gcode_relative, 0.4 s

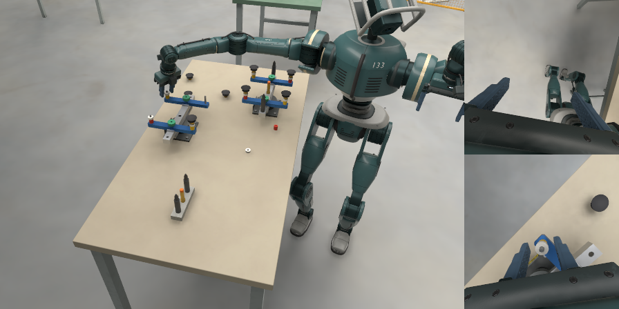R 373 -761 131, -7 -24 -97, -96 28 0, 43. L 289 300 344, 0 0 -100, 0 -100 0, 110. Base. Camera 1501 198 1065, -65 -36 -67, -49 87 1

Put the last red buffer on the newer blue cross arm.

T1 G91 G1 X2.2 Y3.1 Z13.8
